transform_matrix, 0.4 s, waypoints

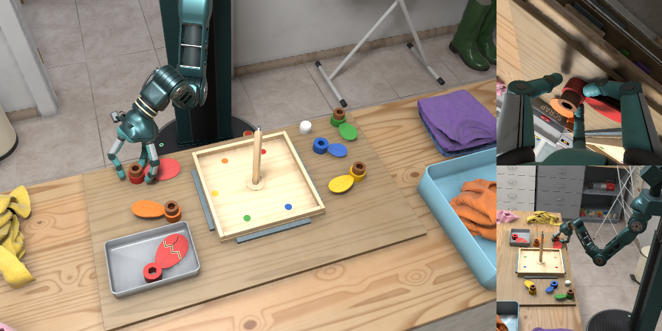R 531 -219 31, 45 -17 -88, -11 97 -24, 46, tips 0 -39 153, 14 8 137, -34 19 152. Camera 1278 -95 966, -61 13 -78, 18 98 3
matrix: -0.889 -0.106 0.446 0.531 -0.199 0.965 -0.169 -0.219 -0.412 -0.239 -0.879 0.031; gripper: 0.046; thumb: 0.000 -0.039 0.153; index: 0.014 0.008 0.137; middle: -0.034 0.019 0.152

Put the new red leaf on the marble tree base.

matrix: -0.889 -0.106 0.445 0.531 -0.199 0.965 -0.169 -0.219 -0.412 -0.239 -0.879 0.031; gripper: 0.037; thumb: 0.000 -0.029 0.153; index: 0.013 0.008 0.137; middle: -0.029 0.017 0.153
